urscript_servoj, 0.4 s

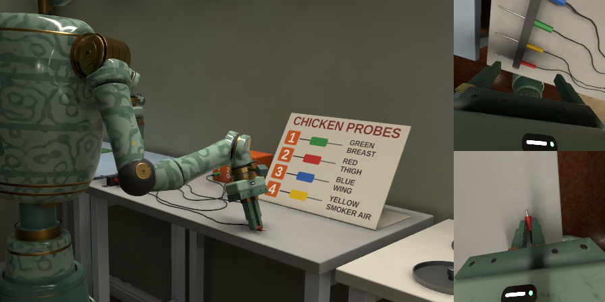R joints -7 26 25 107 53 -124 118, 289 -543 15, -2 -34 -94, -100 6 0, 11. L joints 90 27 -98 109 112 -98 113, 404 79 152, 0 1 -100, 0 -100 -1, 110. Torso joints 379. Base. Camera -872 -1364 461, 77 61 -17, 62 -78 1
servoj([-0.1257, 0.4550, 0.4320, 1.8677, 0.9203, -2.1608, 2.0672]) # right
rq_move(228) # right
servoj([1.5643, 0.4663, -1.7146, 1.8990, 1.9558, -1.7169, 1.9745]) # left
rq_move(0) # left
set_torso([0.379])
set_base([0.000, 0.000, 0.0000])

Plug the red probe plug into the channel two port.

servoj([-0.0983, 0.4572, 0.4372, 1.9465, 1.0110, -2.2894, 2.0923]) # right
rq_move(254) # right
servoj([1.5647, 0.4681, -1.7145, 1.9013, 1.9553, -1.7166, 1.9749]) # left
set_base([0.000, 0.000, 0.0001])
